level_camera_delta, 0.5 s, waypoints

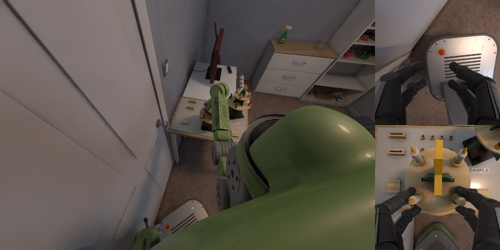R 178 641 609, 8 93 37, 98 -1 -19, 66, tips 19 -45 146, 18 38 146, -18 41 147, -18 -39 146. L -213 1088 -59, 5 100 8, 91 -8 42, 39, tips 18 28 147, 18 -28 147, -18 -28 147, -18 28 147. Base. Head -31 53. Camera 1638, 0 80 60, 100 0 0

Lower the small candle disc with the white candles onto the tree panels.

R500500500500500500504t500498500i500502500m500503500r500498500 L500500500499500500501i500500500m500500500r500500500 B500500500 E501500
